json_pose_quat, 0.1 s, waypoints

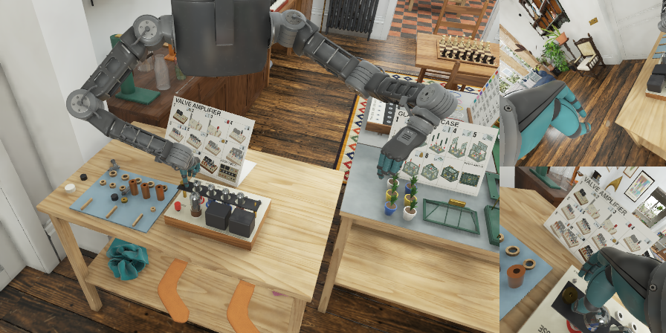R 213 -160 954, 0 -1 -100, -93 38 0, 48, tips 12 11 125, 23 75 126, 6 74 126, -10 41 66. L 652 371 1289, 2 -5 -100, -49 87 -5, 4, tips 15 -33 124, 16 -61 125, 7 -43 74, -10 -40 66. Base. Camera 1348 -143 1936, -76 15 -63, 17 98 3
{"right": {"position": [0.213, -0.160, 0.954], "rotation": [0.002, 0.557, -0.830, 0.002], "gripper": 0.048, "thumb": [0.012, 0.011, 0.125], "index": [0.023, 0.075, 0.126], "middle": [0.006, 0.074, 0.126], "ring": [-0.010, 0.041, 0.066]}, "left": {"position": [0.652, 0.371, 1.289], "rotation": [0.002, -0.256, 0.966, -0.027], "gripper": 0.004, "thumb": [0.015, -0.033, 0.124], "index": [0.016, -0.061, 0.125], "middle": [0.007, -0.043, 0.074], "ring": [-0.010, -0.040, 0.066]}, "base": [0.000, 0.000, 0.000]}

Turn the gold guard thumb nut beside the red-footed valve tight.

{"right": {"position": [0.212, -0.161, 0.954], "rotation": [0.001, 0.552, -0.834, 0.002], "gripper": 0.032, "thumb": [0.016, 0.018, 0.125], "middle": [0.006, 0.076, 0.126]}, "left": {"rotation": [0.001, -0.256, 0.966, -0.026], "gripper": 0.006, "index": [0.015, -0.060, 0.125], "middle": [0.007, -0.044, 0.073]}}
